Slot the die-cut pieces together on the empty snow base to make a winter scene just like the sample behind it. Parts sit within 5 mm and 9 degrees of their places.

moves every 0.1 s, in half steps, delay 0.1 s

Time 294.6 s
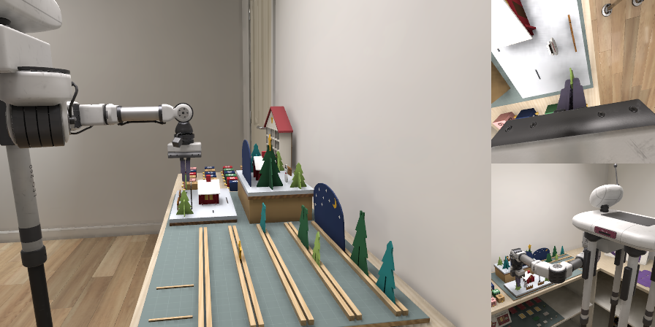C510 R447567537500600499401500487003e360509515

R502510502
R500508500
R500508500
R500508500
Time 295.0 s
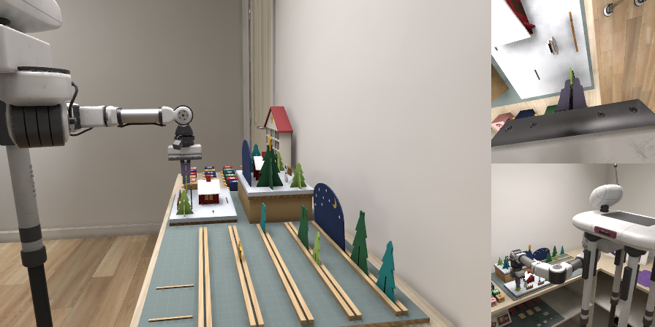C510 R448569538501600499401501486003e360511515

R498508500
R498506500
R500506500
R500508500
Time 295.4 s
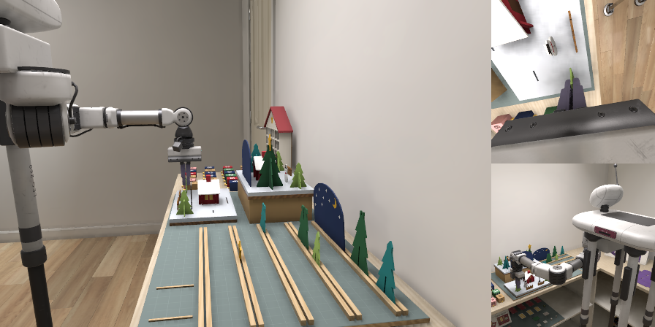C510 R448571538501600499401501486003e359511515

R500508500
R500508500
R500506500
R500504500
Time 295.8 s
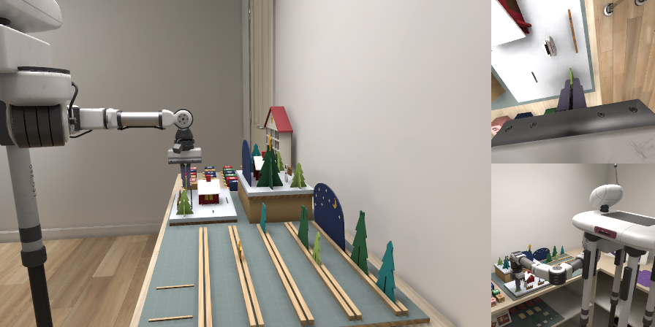C510 R448572538501600499401500486003e359512515

hold
hold
hold
R502502500500500500521
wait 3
R500500500
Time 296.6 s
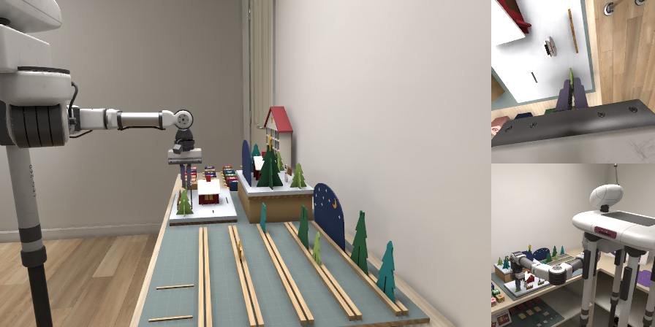C510 R448573538500600500401500486014e360512515

hold
hold
hold
R500484500
R500464500
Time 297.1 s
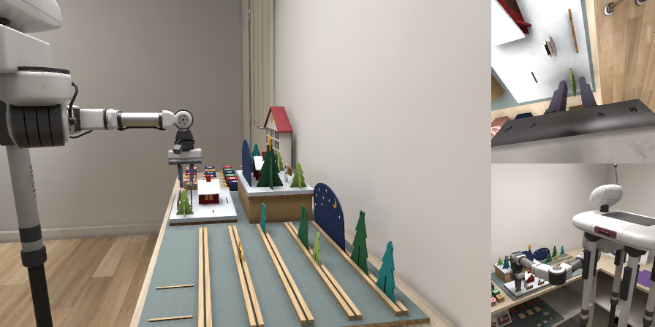C510 R448572538501600499401501486024e360512515

R502442494
R508432484
R524434460
R539448434e526476508
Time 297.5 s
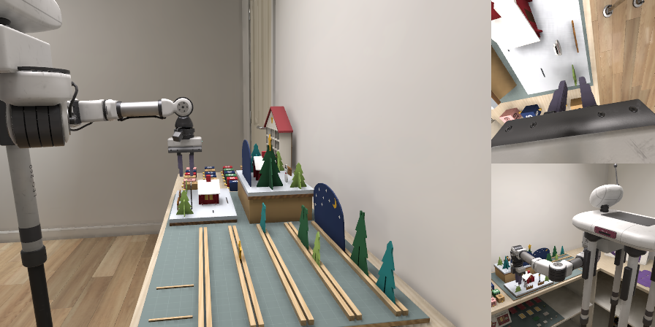C510 R449560536501600500401501486024e360507515

R551466412e538484512
R555478404e548488514
R557486402e558488514
R559494400e568490513
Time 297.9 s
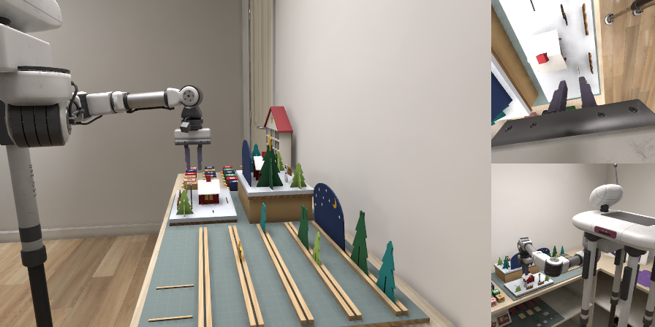C510 R459554518500600500401500486024e367503517

R561496399e572494513
R563496401
R561496401
R563496401
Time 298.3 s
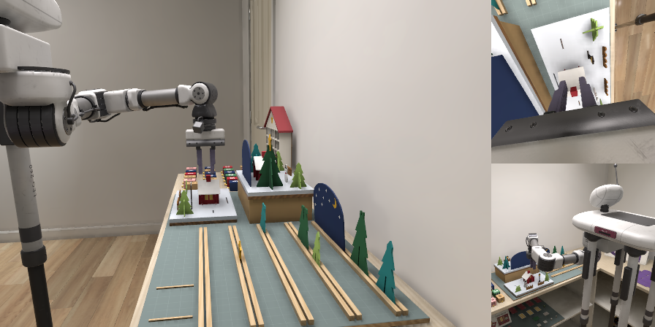C510 R470553500500600500401500486024e382501520

R563496403
R565496403
R565496403
R567496403
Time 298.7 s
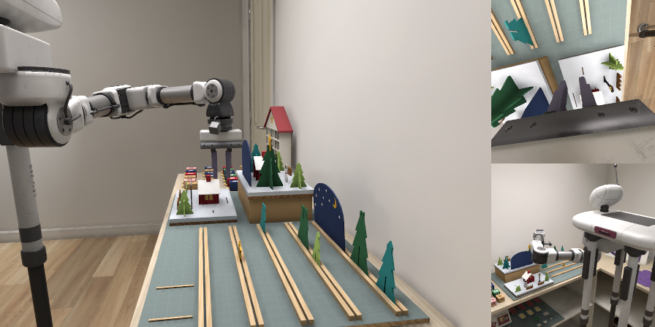C510 R483552480500600500401500486024e401498519

R567496405
R567496405
R567496405
R569494405
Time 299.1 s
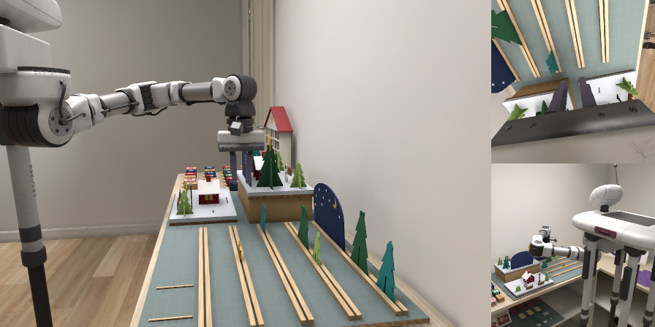C510 R497551460500600500401500486024e423496514

R569494407
R569496407
R571496407
R573496409
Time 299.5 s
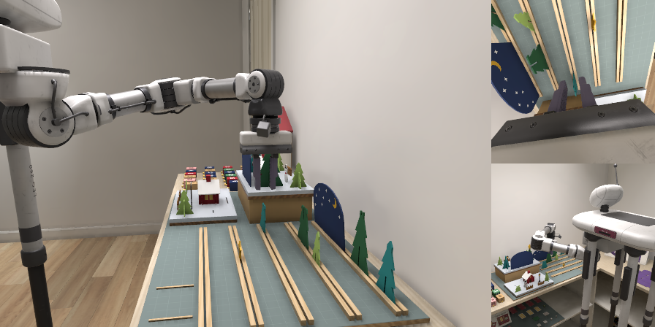C510 R513550438500600499401500486024e444494502

R573498409
R571504411
R567514417
R559526430
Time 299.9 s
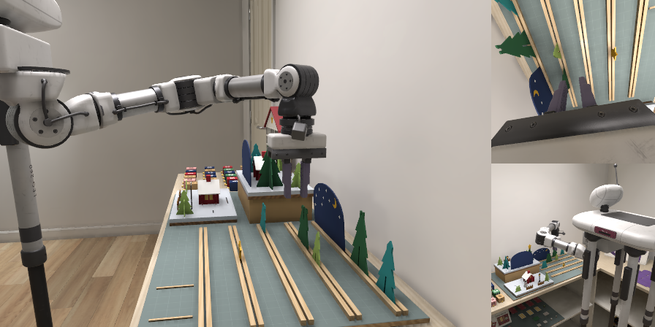C510 R527550419500600499401500486024e461494486

R540540454
R522548476
R508544494
R502532498
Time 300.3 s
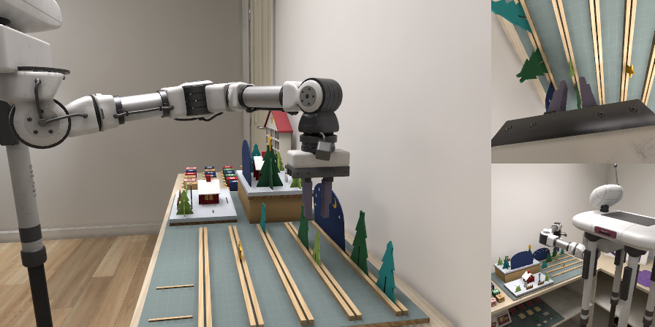C510 R535558411500600499401500486024e469498475

R500520500
R500512502
hold
hold
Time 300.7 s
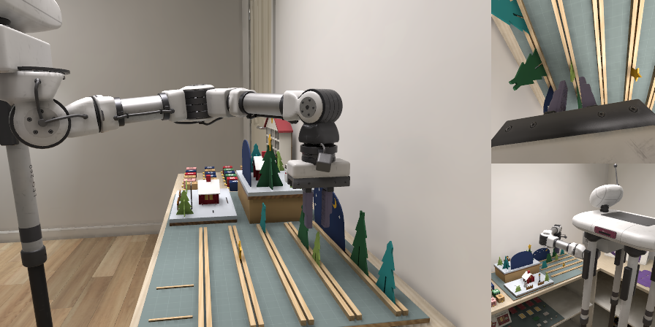C510 R535562411500600499401500486024e470501474

hold
R500512498500502500500
R500524496
R500536498
R500540500
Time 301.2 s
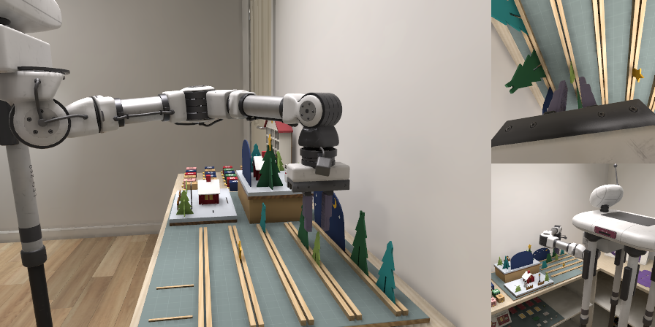C510 R535564411500600499401500487024e470502474

R500532500
R500516500
R500504500
hold
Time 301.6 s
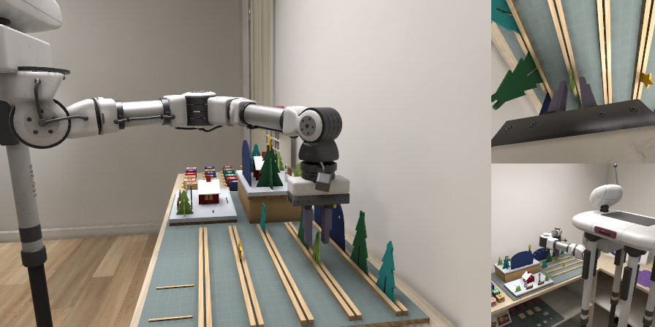C510 R535571410500600499401500487024e470505474

R500500500500500500476
hold
hold
hold
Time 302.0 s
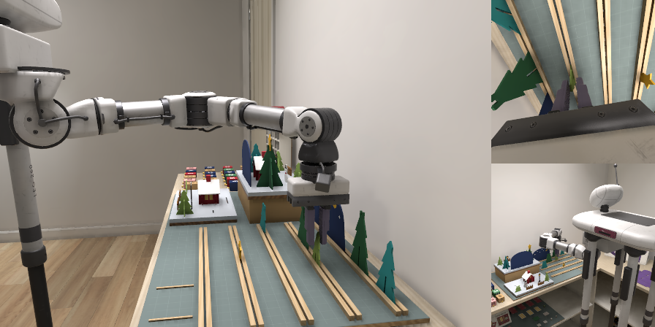C510 R535571410500600499401500487014e470505474

hold
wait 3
R500484500
R498466502
R490444512500498500500
